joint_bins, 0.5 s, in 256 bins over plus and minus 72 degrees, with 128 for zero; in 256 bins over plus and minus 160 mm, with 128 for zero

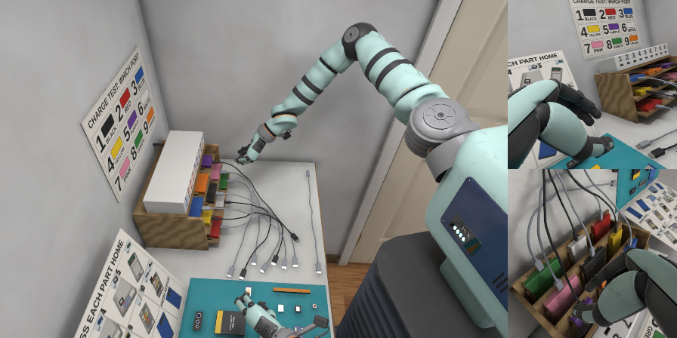R joints 72 103 -121 100 -90 -15 117, 405 -569 162, 59 -54 -61, 46 84 -29, 11, tips 12 22 105, 12 56 105, 6 36 62. L joints 44 28 -66 91 12 -13 80, 449 -99 142, 3 -72 -69, -78 42 -47, 26, tips 13 -20 104, 18 -58 105, 4 -58 105. Torso joints 326. Base. Camera 509 192 875, -14 -69 -71, -98 19 0

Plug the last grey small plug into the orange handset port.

124 135 120 152 222 90 69 36 128 128 128 128 128 128 128 128 128 128 128 128 128 128 128 128 83 128 128 128 128 128 128 128 128 128 128 128 128 128
